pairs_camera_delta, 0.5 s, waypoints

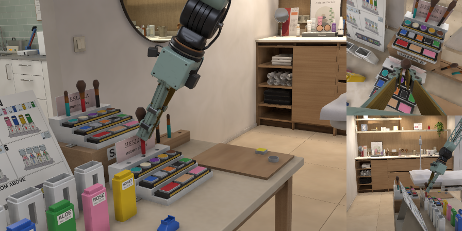R -72 40 1135, -42 82 39, 35 -25 90, 10. Camera 455, -5 -97 -25

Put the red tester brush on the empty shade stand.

position x=+0 y=+13 z=+4 rotation rx=+0.2 ry=+0.0 rz=-0.4 grip=-10
